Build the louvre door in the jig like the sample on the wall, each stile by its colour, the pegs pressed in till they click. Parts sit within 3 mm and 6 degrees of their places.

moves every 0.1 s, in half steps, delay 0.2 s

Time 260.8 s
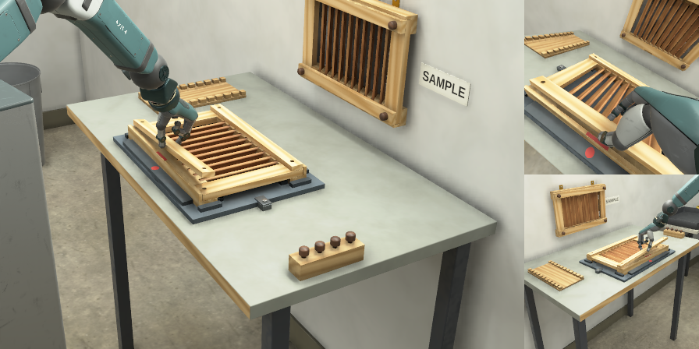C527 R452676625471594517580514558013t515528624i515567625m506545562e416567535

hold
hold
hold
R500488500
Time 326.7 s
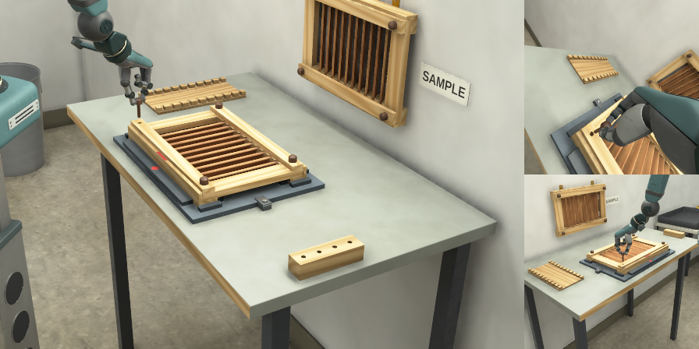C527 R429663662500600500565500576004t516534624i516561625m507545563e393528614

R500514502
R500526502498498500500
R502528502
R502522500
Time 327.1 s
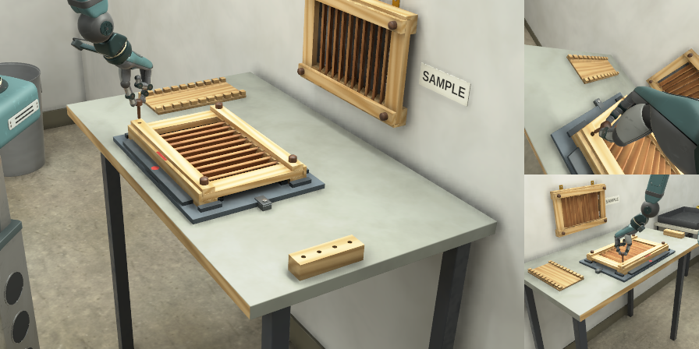C527 R429665662500600500565500576004t516534624i516561625m507545563e394529615

R500516498
R500514498
R500514500
R500514500
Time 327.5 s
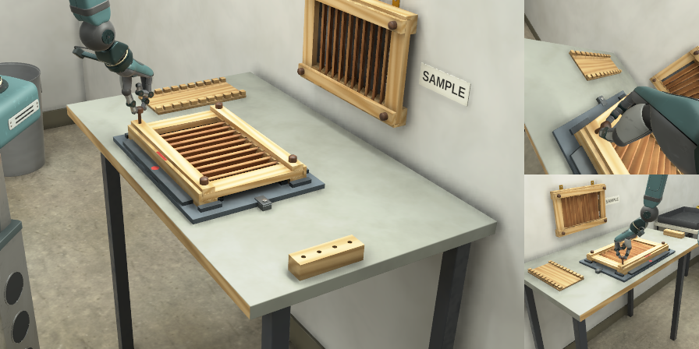C527 R429669662500600500564500577004t516534624i516561625m507545563e397532618

R500510500
hold
hold
hold
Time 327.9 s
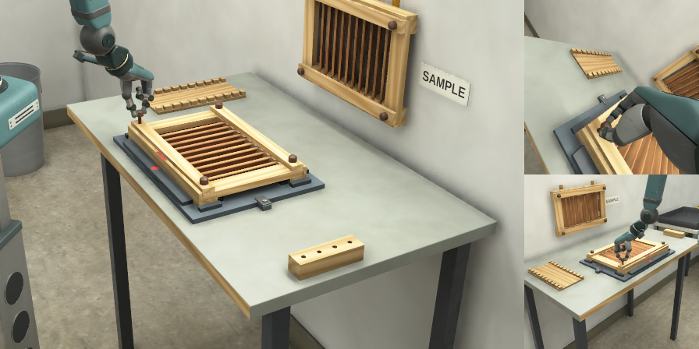C527 R429671662500600500564500577004t516534624i516561625m507545563e398534620

Rt501508498i501492498
Rt499500500i500499500
Rt500498500i500502500
Rt500496500i500504500
Rt500494500i500505500m500500502
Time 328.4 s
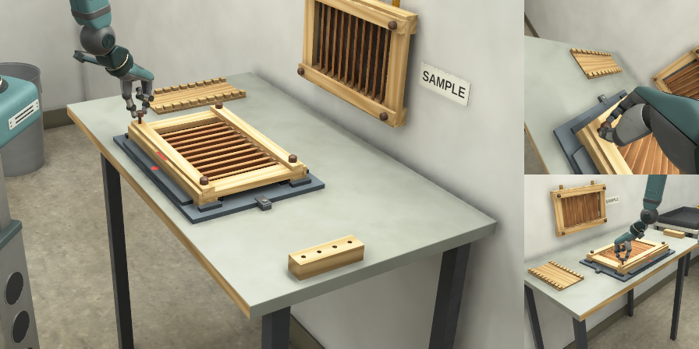C527 R429671663500600500564500577006t516533625i515562626m507545563e398534620

Rm500497504
Ri500501500m499498507
Rt500499500m499499507
Rm500500503
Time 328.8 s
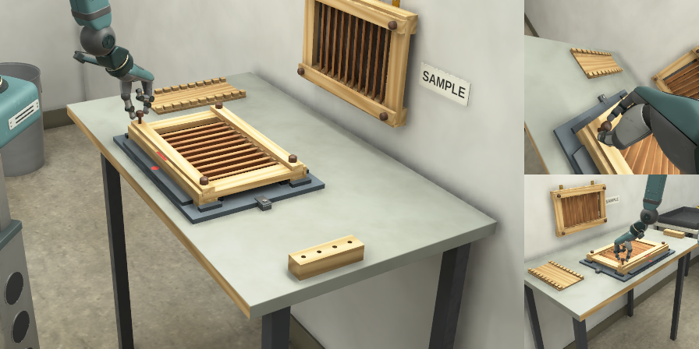C527 R429672662500600500564500577013t516527625i515567626m507543566e398534620

Rm500500502
Rm500500502
hold
Rm500501502
R500494500
R500482500
R498474500m500501501
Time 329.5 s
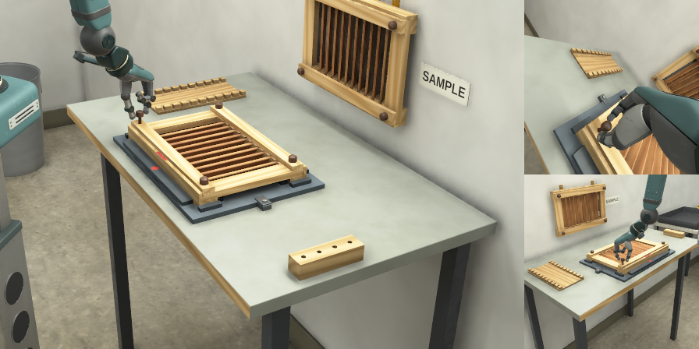C527 R429672662500600500564500577013t516526625i515567626m506543573e398534620

R498470500
R498476500
hold
hold
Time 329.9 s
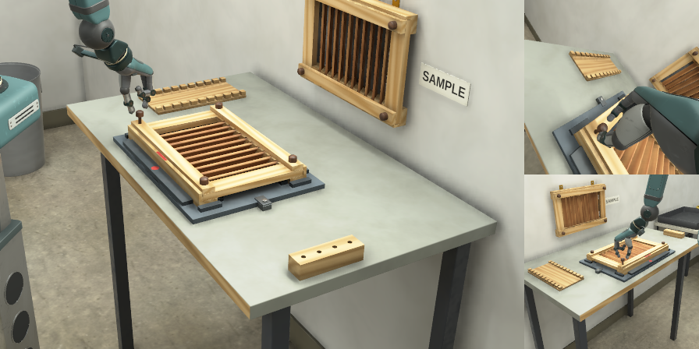C527 R429666662500600500564500577014t516526625i515567626m506543574e395530616

hold
Rt499506500i500494500
hold
Rt499506500i500493500
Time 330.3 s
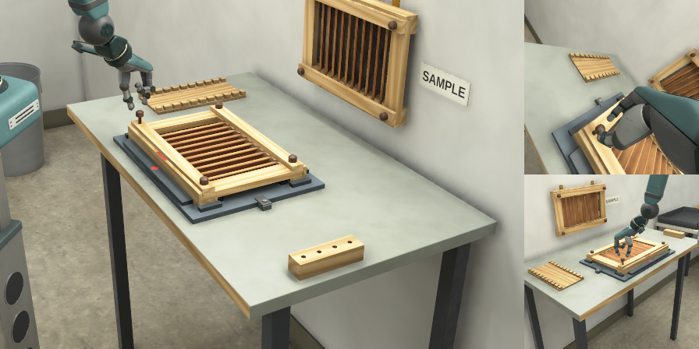C527 R429666662500600500564500577014t516527625i515567626m506544574e394530616

Rt500506500i501493500
Rt500506500i501493500
Rt500506500i501493500
Rt500506499i500494499
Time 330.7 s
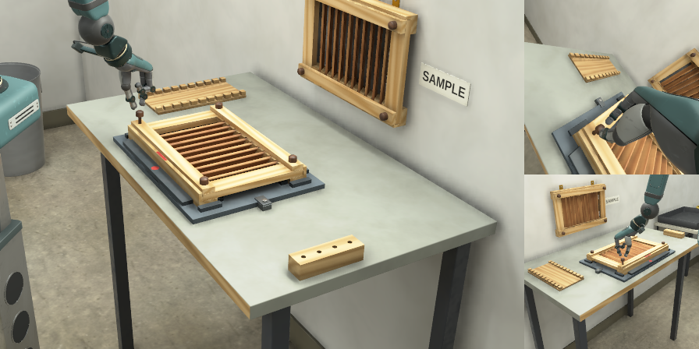C527 R429666662500600500564500577001t515534625i516558626m506544574e394530616

Rt500506499
Rt501510496i502489496m500500499
Rt503523490i505476489m500500497
Rt502516493i503482492
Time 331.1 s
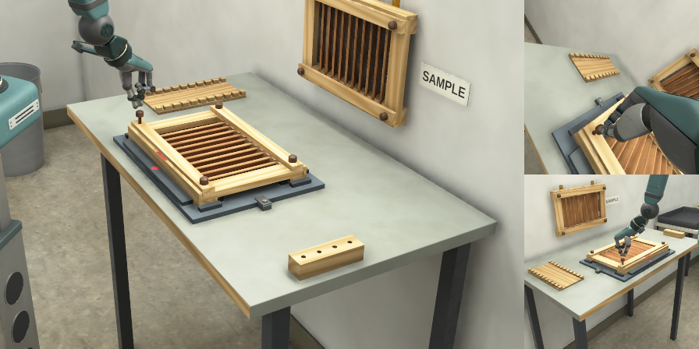C527 R429666662500600500564500577000t515540624i516552626m506544574e394530616

Rt501507497i502491497m500500497
Rt500501499i500498499m500500497
R500502500t500501499m500500497
R500508502i500498499m500500497
R502512502500502500500t501502499
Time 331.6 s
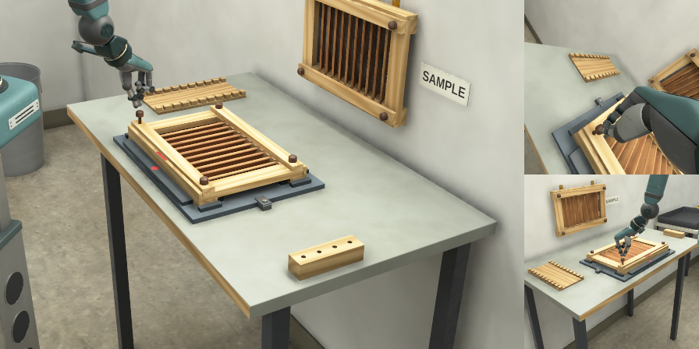C527 R429666662500600500564500577000t515541624i518551625m506544570e394530616

R502514500
R500512500
R500506500500500500500m500500501
hold
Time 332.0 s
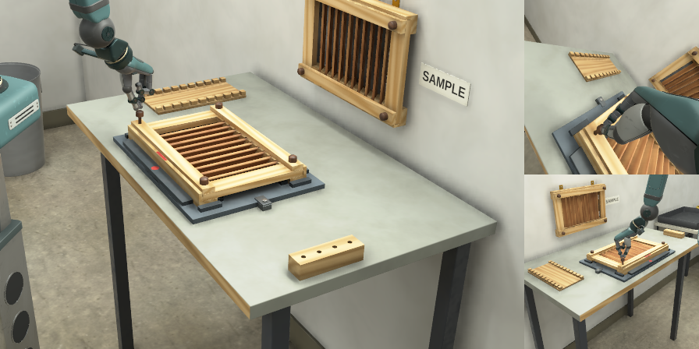C527 R429668663500600500565500576000t515540623i517551625m506544567e396531618

hold
R498512500
R498524500
R500530500
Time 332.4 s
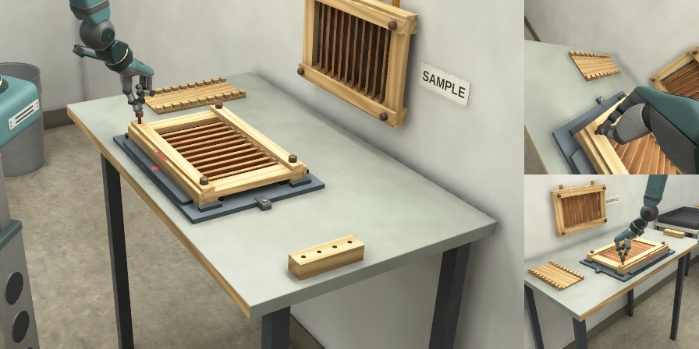C527 R429668663500600500565500576000t515539623i517551625m506544568e396532618

R500532498
R498534498t501506499i501495499m500500501
R498532498m500500502
R498524498
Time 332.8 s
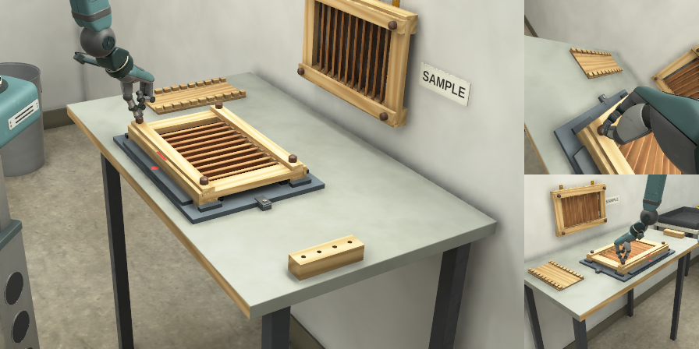C527 R429673663500600500565500576000t515539623i517551625m506544568e399535621

Ri500494498
Rt501505499m500500501
hold
R500520500
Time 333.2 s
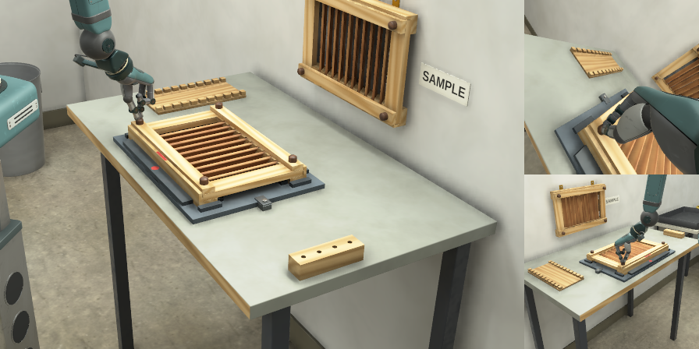C527 R429673663500600500565500576000t515540624i518551626m506544570e400536622

R500498500
R500468498
R500430500t502507498i501493497
R498406498i501493497
R498414498t501501499i500500499m500500501
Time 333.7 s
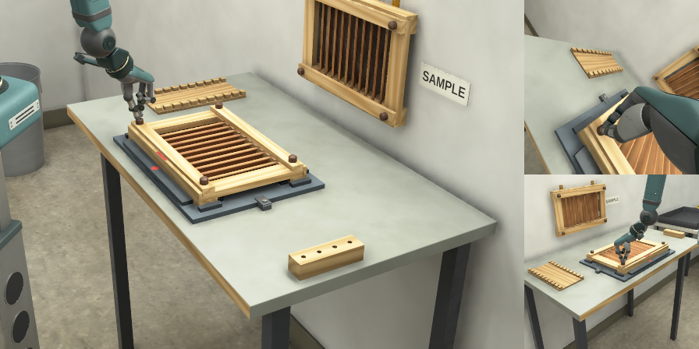C527 R429671663500600500565501576000t514540624i517550625m506544571e398534620

R502434500t501488500i499513501m500500503
R502452502t501480501i498522501m500500503
R500466500t500481501i498521500m500500503
R498482500
